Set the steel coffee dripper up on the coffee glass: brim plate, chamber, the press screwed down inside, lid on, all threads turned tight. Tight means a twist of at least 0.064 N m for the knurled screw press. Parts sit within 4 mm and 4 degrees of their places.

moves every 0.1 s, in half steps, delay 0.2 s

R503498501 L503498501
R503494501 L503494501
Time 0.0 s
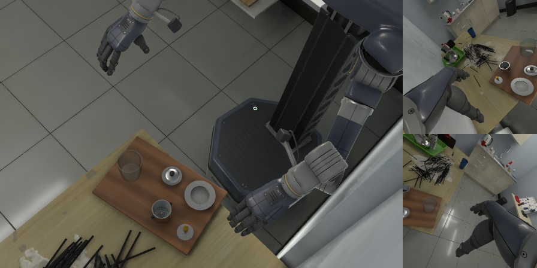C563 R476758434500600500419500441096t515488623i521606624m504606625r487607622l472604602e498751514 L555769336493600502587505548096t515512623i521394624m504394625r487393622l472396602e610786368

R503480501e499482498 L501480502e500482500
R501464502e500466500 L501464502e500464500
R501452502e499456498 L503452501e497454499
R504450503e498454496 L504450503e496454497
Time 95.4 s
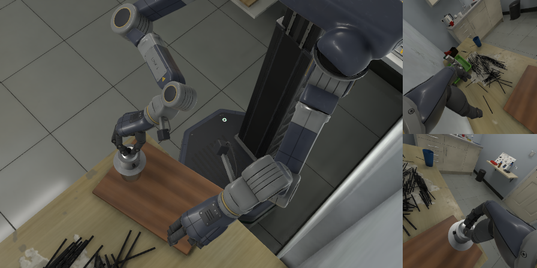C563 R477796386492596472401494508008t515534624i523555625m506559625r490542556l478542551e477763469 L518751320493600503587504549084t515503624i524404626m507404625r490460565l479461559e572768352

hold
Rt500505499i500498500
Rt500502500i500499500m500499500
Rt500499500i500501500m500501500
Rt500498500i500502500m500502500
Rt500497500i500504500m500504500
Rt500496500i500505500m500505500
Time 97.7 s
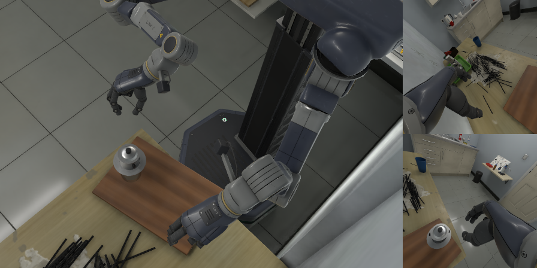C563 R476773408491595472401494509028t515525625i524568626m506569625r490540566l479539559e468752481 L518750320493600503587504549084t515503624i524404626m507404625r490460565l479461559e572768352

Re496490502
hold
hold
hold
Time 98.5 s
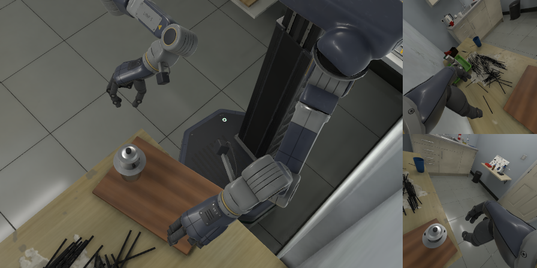C563 R476772410492596472401494509028t515525625i524568626m506569625r490540566l479539559e466749483 L518750320493600503587504549084t515503624i524404626m507404625r490460565l479461559e572768352

hold
hold
hold
hold
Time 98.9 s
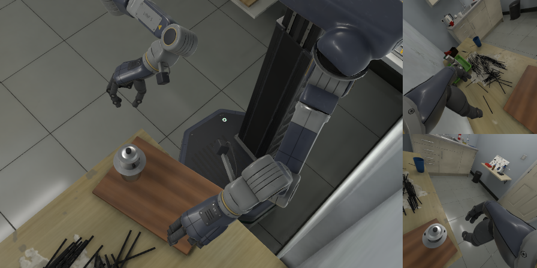C563 R476772410492596472401494509028t515525625i524568626m506569625r490540566l479539559e466749483 L518751320493600503587504549084t515503624i524404626m507404625r490460565l479461559e572768352

done
